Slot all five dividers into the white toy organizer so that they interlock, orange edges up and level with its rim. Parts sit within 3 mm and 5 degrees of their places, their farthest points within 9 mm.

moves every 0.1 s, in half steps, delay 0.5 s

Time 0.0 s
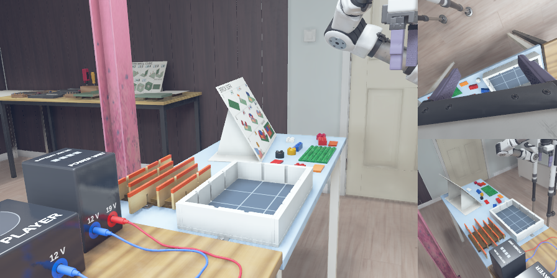C514 R602514440500600501437501422110e598491522

hold
R497500501
R492500505
R476500511500496500500
R454500520500492500500
R432502528500490500500e507506523
R416500534500488500500e513498527
R406498540499486502500e509500523
R403500540500486500500e511494519
R402502542502486501500e509496513
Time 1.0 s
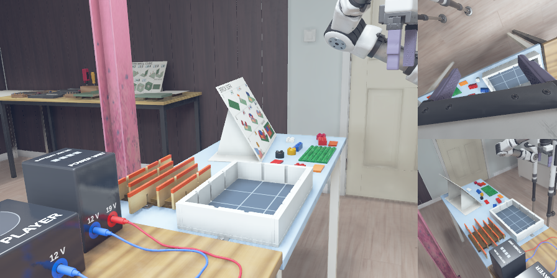C514 R600514441500600500438501421110e598492523

R405500541501484503500
R405500541499484502500
R403500540500486500500
R404500539502486501500e500488488
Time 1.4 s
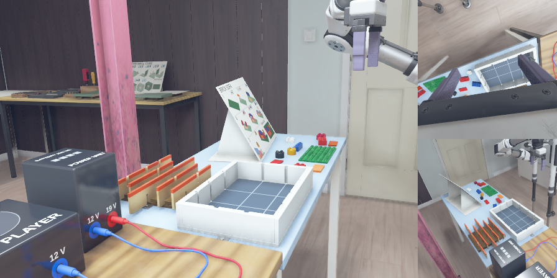C514 R583514447501600500445500416110e599493528

R406500540501486503500e501482484
R414498538501488503500
R426502531499488502500
R448502519
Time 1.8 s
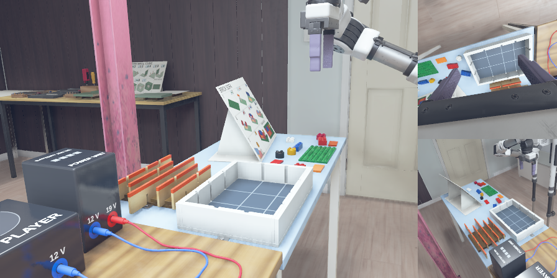C514 R562514456501600500455500411110e599494529

R472502511501496503500
R488500504502498501500
hold
hold
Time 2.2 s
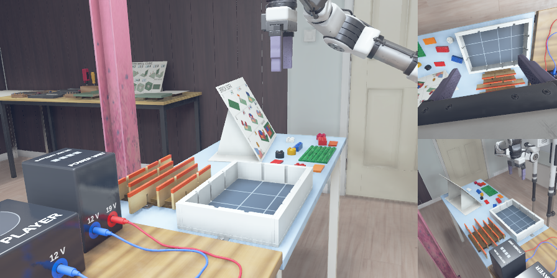C514 R543514465501600500464500407110e598493525

hold
hold
B501503500
B503509500
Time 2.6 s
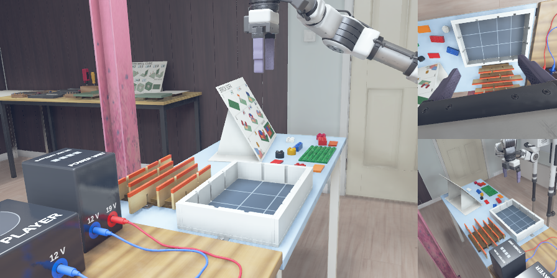C514 R535515468500600500468500405110e597494522

B505515500
B507521500
B509526500
B510531500
R498502499 B512535500
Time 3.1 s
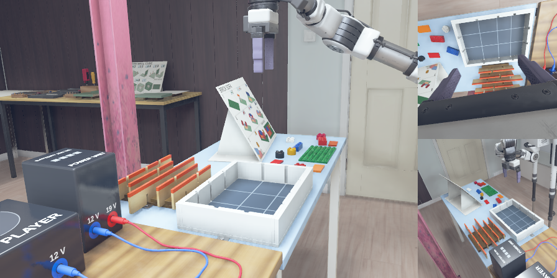C514 R535514467500600500468500405110e596494522

B513538500
B514540501
B514542501
B514543500
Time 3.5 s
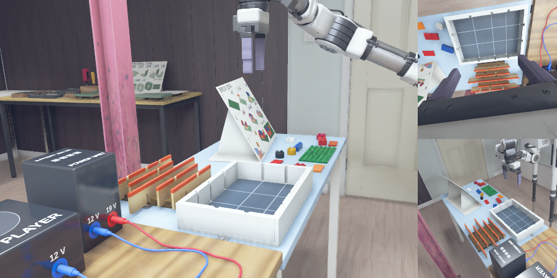C514 R528514463500600500468500405110e589494517

B514543500
B514541500
B513539500
B512537500
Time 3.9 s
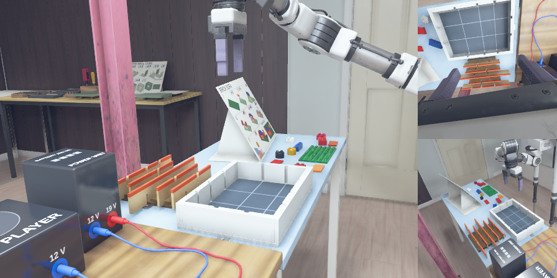C514 R513515454500600500468500405110e575494508

B511534500
B510530500
B509525500
B507520500
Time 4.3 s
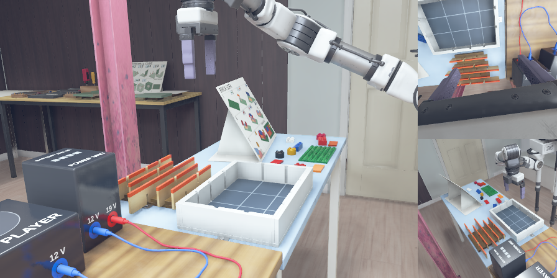C514 R497515443500600500468500405110e559494498

B505514500
B503508500
hold
hold
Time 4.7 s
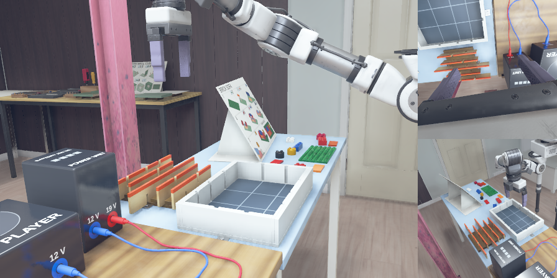C514 R484515435500600500468500405110e546494489

hold
hold
hold
R499502502500506500460
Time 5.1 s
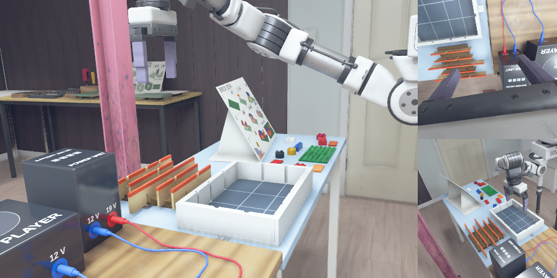C514 R478515431500600500468500405110e540494486

R497506508500514500460
R494516517500532500460
R488526526500552500460
R486532534500568500460
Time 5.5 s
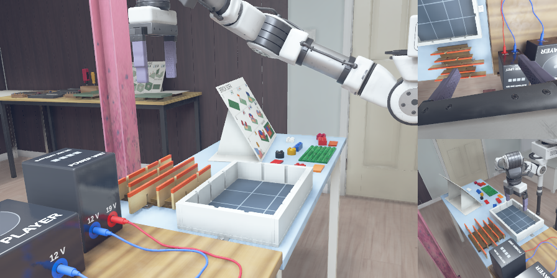C514 R478515431500600500468500405110e540494486

R484534537500578500460
R484534540500582500460
R483534541499582502467
R483534541499582502500
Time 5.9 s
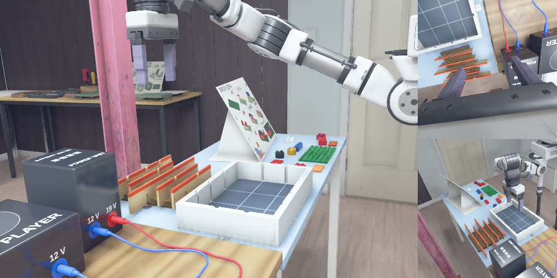C514 R477517434500600500453500412079e540494487

R481534540500584500500
R483534539500584500500
R483534539500584500500
R484534540499582502500
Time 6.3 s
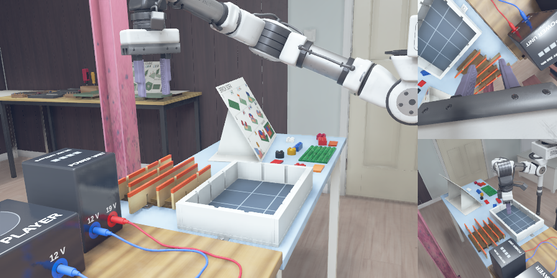C514 R474524442500600500413500451035e541496492

R483534541499582502500
R483534541500582500500
R484534540500584500500
R484534540500584500500
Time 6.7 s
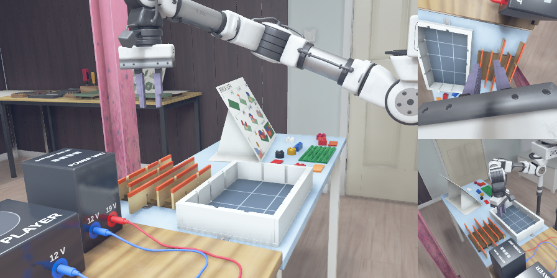C514 R470532450500600500401500511024e543498497

R483532541499582502500
R481534540499582502500
R483534539500582500500
R484534540500584500500
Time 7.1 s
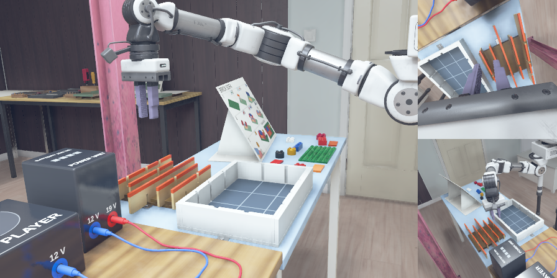C514 R467539458500600500424500565024e544499501

R484534540500584500500
R483534541500582500500
R481534540500582500500
R483534539500582500500
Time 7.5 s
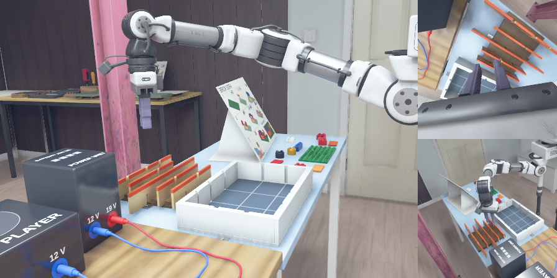C514 R463546467500600500475500597024e545501504

R484534540499582502500
R484536540500582500500
R484534540500584500500
R483534539500584500500
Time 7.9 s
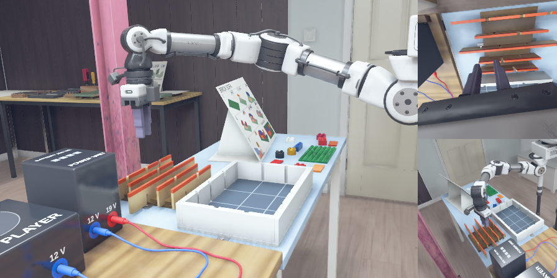C514 R460553476500600500535500593024e545504505

R483534541502582501500
R483534541500582500500
R484534540500582500500
R485532535500574500500
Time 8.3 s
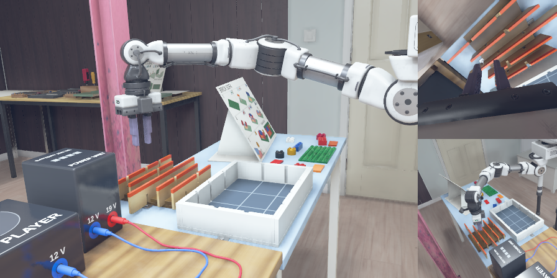C514 R456561484501600500583499556024e544507505

R489528529500562500500
R493518519500542500500
R495510511502522501500
R498504503502508501500
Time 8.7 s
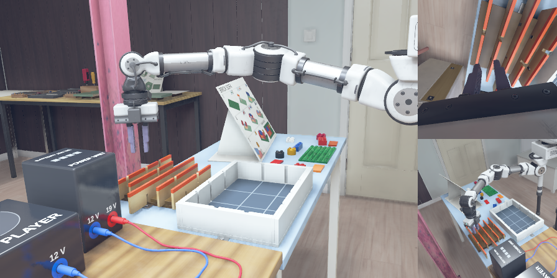C514 R453568493501600500600499499024e542511504

hold
R500500500
hold
R500502500
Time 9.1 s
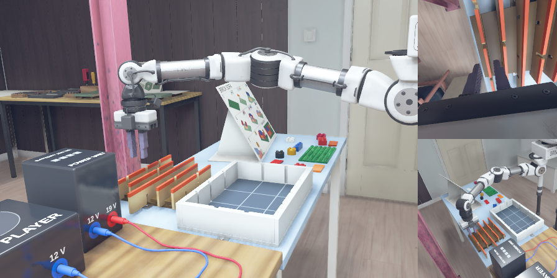C514 R450573498501600500592499460024e540514503

R500508500
R502516501
R502538501500502500500
R501556503
R499560502
R500552500500500500476
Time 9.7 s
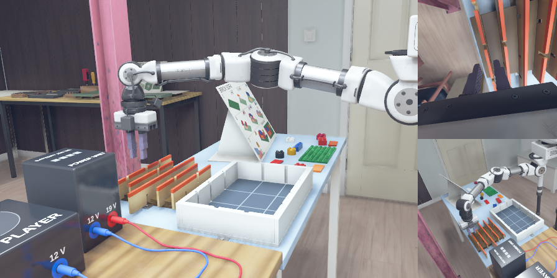C514 R450574498501600500591500459024e540514503

R500532500
hold
R500502500
R500500500
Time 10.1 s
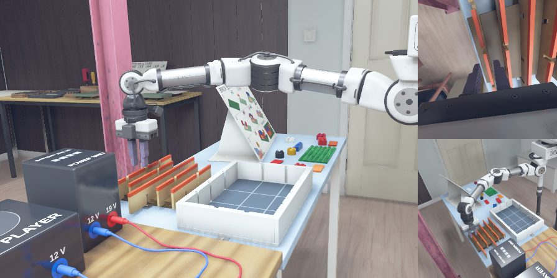C514 R450581498501600500591500458024e540518504

hold
hold
hold
hold
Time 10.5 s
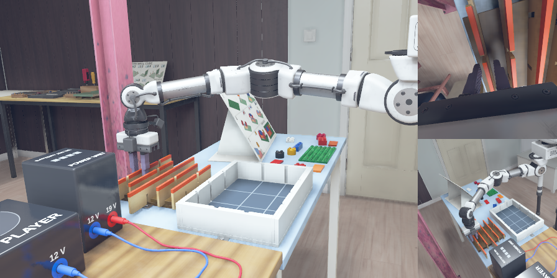C514 R450588498501600500591500458024e540521505

R500492500
R500480500
R500456500
R503436499
R505424496498496499500
R512426493498488499500
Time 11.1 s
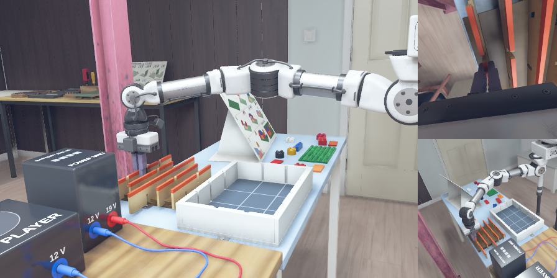C514 R450588498501600500591500458005e540521505

R527444487500468500500
R549466479500450500500
R565484473500432500500
R574494466500422500500
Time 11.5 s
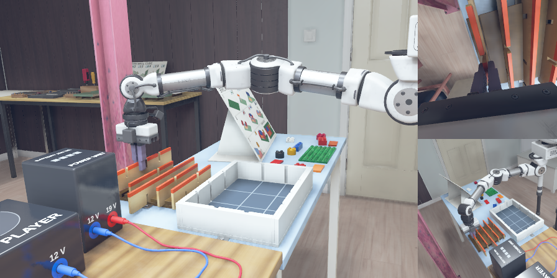C514 R451580499500600500591500458005e541517504

R579500462500418500500
R579500462500418500500
R579502465499416497500
R577502464499416497500
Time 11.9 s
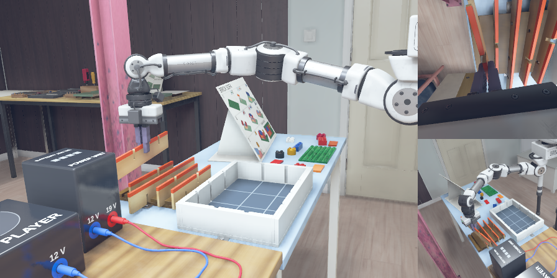C514 R456568496500600500598500479005e546509509

R579500462498416499500
R579500462500416500500
R580500463500418500500
R579502462499418497500
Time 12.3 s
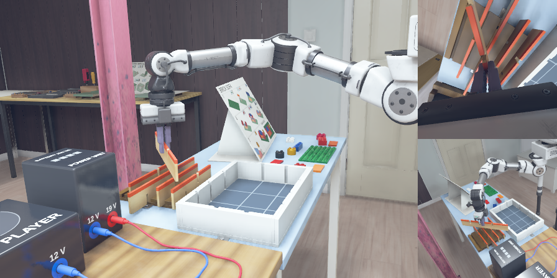C514 R473568488499600500593500536005e558505521

R579500462499416497500
R577500464498416499500
R579500465500418500500
R580502463501418498500
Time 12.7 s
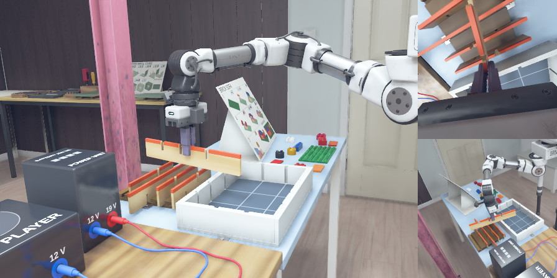C514 R490568481499600500555500583005e567504528

R579500462499418497500
R579500462499418497500
R577502464499420497500
R574504466501424498500
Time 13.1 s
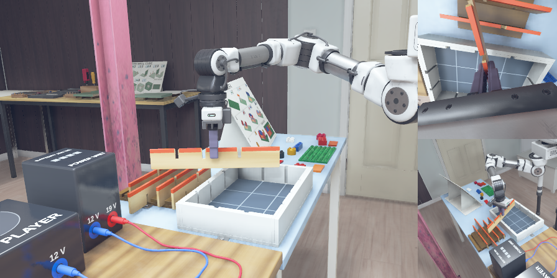C514 R506568473500600499497501600005e575505533

R557514474500438500500e504528509
R540524483498456499500
R521524490499476497500
R508518495
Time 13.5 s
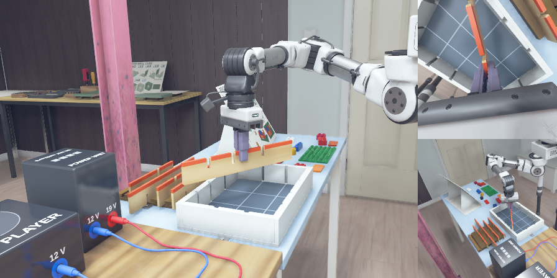C514 R523568465500600499440501580005e580508537

hold
R500502500
hold
hold
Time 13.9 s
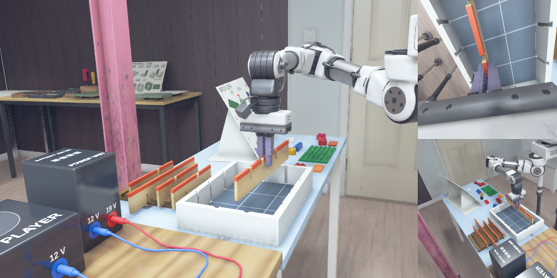C514 R536570460501600499411501545005e581513539

R500506500499500502500
R502512501
R503516499
R500516500
R500520500
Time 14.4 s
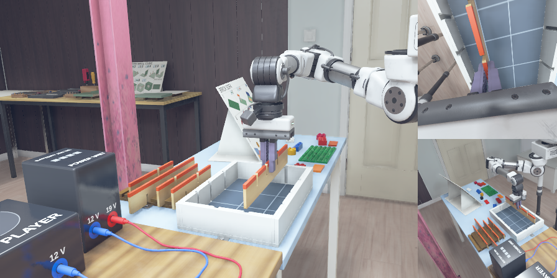C514 R537573459501600500409501542005e580514539

R500524500
R500528500
R500530500
R500530500
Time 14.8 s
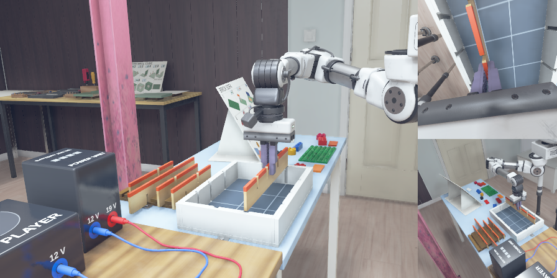C514 R537575459501600499409501542005e581515539

R500528500
R500524500
R500520500
R500516500
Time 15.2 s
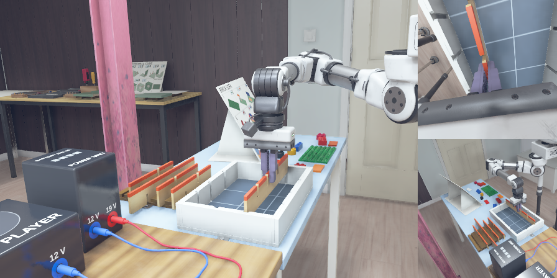C514 R537580459501600499409501542005e580517539

R500510500
hold
hold
R500504500500500500510
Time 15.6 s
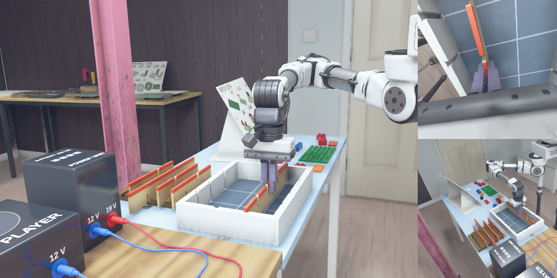C514 R537586459501600499409501542005e579520539

R500502500500500500512
hold
hold
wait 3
R499498502500500500507
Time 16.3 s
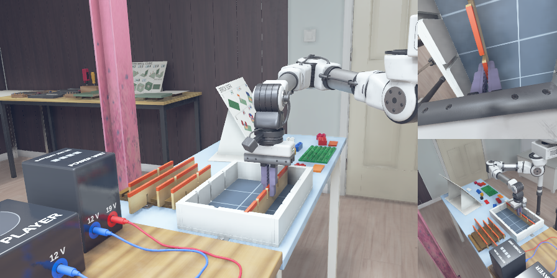C514 R537588459501600499409501542005e579521539

R499492502
R500482500
R500460500
R494440501
R476432508
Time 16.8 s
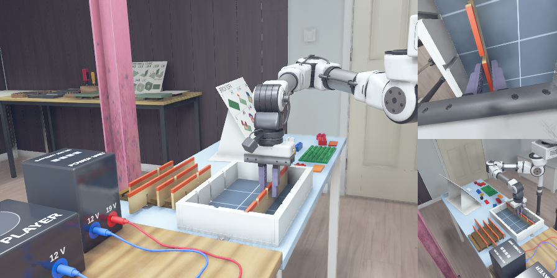C514 R537588459501600499409501542017e579521539

R453440515
R424460523
R405482530
R394496532
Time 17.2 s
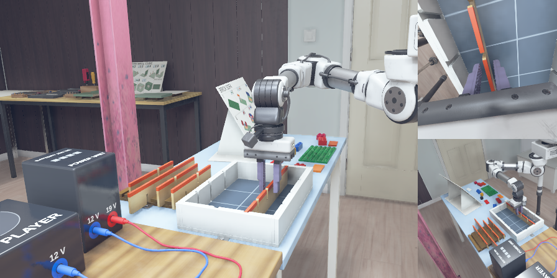C514 R537584459501600499409501542024e580519539

R391500533e452512474
R390500534e452516474
R393502534
R402508530502500501500
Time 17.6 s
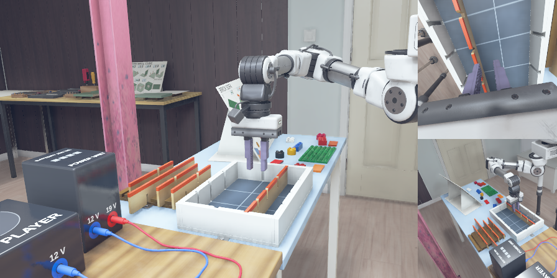C514 R527572462501600499409501542024e578514538

R417514526
R444516517
R470512510
hold
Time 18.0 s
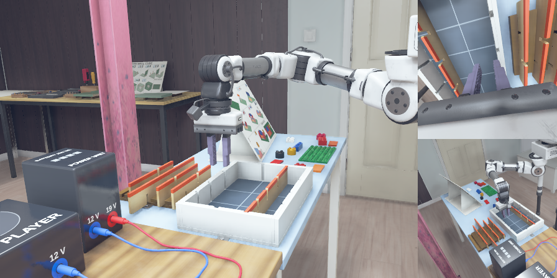C514 R505571469501600499409502542024e569516533

R497502501
R500502500
hold
hold
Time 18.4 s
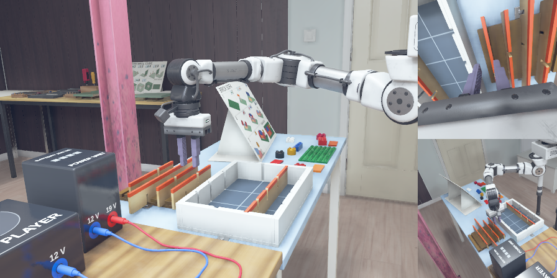C514 R488573474501600499409502542024e561518527

R500506500
R501516498
R501538498
R500554500
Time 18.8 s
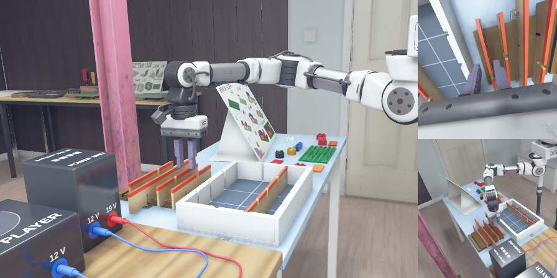C514 R486574475501600499409501542024e560518527

R500558500
R500550500500500500476
R498530499
R500512500
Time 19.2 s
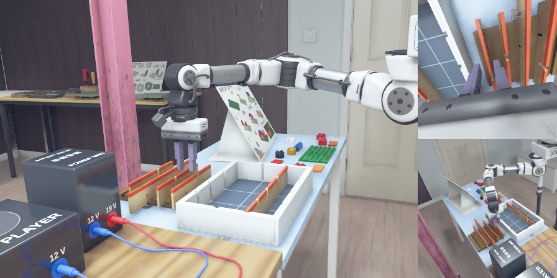C514 R486576474501600499409501542024e560519527

hold
hold
hold
hold
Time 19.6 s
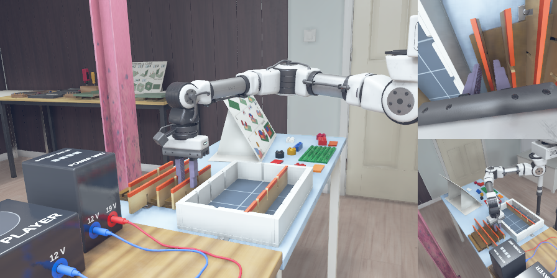C514 R486587474501600499409501542024e560524527

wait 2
R500492500
R500482500
R500458500
R501438498
R503424495500496500500
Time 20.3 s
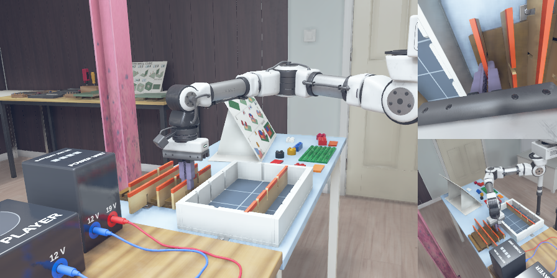C514 R486588474501600499409501542005e560525528

R508426491500488500500
R523444479500470500500
R540466464500452500500
R554484449500434500500
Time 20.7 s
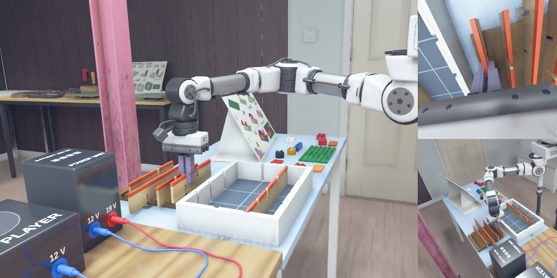C514 R486582474501600499409501542005e560523527

R563494438501424498500
R567500436501420498500
R567502436500418500500
R567502436498418499500e490518496
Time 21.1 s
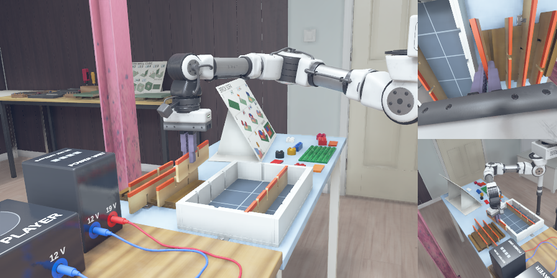C514 R490569471500600499404500527005e561516527

R567500436498418499500e485518490
R566502438501420498500e481514488
R561504442501426498500
R549516453500442500500
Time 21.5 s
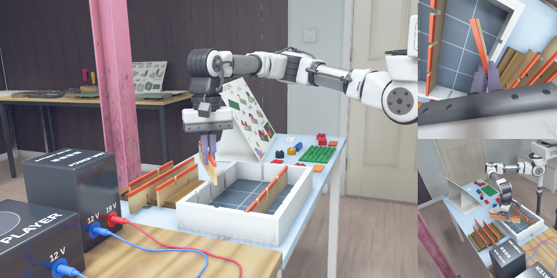C514 R503567459500600500404500472005e561515527

R533526467498458499500
R518524483498478499500
R506518494500492500500
hold
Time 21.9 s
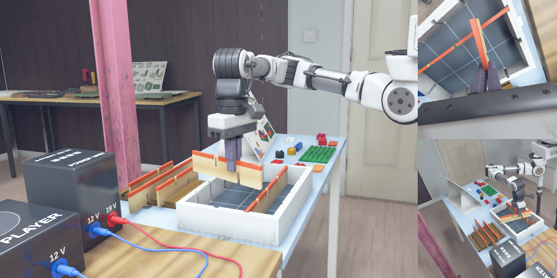C514 R517568445500600500436500423005e559518526

R500502500
hold
hold
R500506500
